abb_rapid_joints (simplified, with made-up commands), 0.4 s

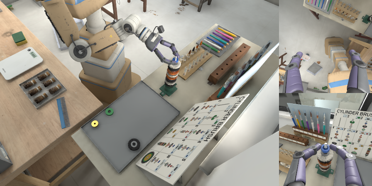R joints 27 21 -49 108 52 -62 96, 561 -244 229, 91 -12 -41, -13 -99 0, 22, tips 0 -20 146, 0 19 146. L joints 148 -1 -146 66 -79 73 -138, 421 214 479, 0 0 -100, 0 -100 0, 126, tips 0 75 146, 0 -74 147. Torso joints 575. Base. Camera 622 -822 804, -20 51 -83, 93 37 1
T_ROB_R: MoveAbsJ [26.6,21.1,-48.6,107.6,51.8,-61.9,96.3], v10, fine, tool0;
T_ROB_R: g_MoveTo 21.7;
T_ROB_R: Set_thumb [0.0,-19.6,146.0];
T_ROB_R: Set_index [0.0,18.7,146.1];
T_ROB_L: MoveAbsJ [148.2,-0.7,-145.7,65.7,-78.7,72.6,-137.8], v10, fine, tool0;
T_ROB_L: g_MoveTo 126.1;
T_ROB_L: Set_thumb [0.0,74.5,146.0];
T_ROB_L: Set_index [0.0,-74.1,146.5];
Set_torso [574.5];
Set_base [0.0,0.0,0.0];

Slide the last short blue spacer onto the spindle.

T_ROB_R: MoveAbsJ [24.7,20.8,-47.6,106.1,49.0,-59.3,98.6], v40, fine, tool0;
T_ROB_R: g_MoveTo 19.3;
T_ROB_R: Set_index [0.0,18.2,146.1];
Set_base [0.1,0.0,0.0];
